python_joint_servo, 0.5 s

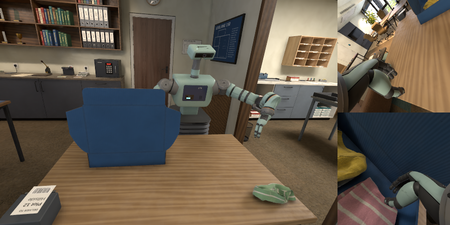R joints 35 41 36 76 72 -114 10, 511 -568 74, -11 0 -99, 99 0 -11, 22, tips 13 22 104, 18 57 105, 3 57 105. L joints 62 58 -31 91 105 -87 17, 590 227 173, 0 0 -100, -71 70 0, 34, tips 13 -16 105, 18 -63 105, 4 -63 105. Torso joints 210. Base. Camera 1302 -373 566, -93 14 -35, 13 99 5
right.servo_j([0.605, 0.722, 0.634, 1.326, 1.250, -1.995, 0.174])
right.gripper.move(0.022)
right.move_thumb(0.013, 0.022, 0.104)
right.move_index(0.018, 0.057, 0.105)
right.move_middle(0.003, 0.057, 0.105)
left.servo_j([1.078, 1.017, -0.539, 1.584, 1.835, -1.512, 0.293])
left.gripper.move(0.034)
left.move_thumb(0.013, -0.016, 0.105)
left.move_index(0.018, -0.063, 0.105)
left.move_middle(0.004, -0.063, 0.105)
torso.move(0.210)
base.move(0.000, 0.000, 0.000)

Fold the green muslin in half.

right.servo_j([0.576, 0.758, 0.715, 1.486, 1.410, -2.167, 0.307])
right.gripper.move(0.023)
right.move_index(0.018, 0.057, 0.106)
left.servo_j([1.076, 1.015, -0.539, 1.581, 1.833, -1.510, 0.290])
torso.move(0.211)
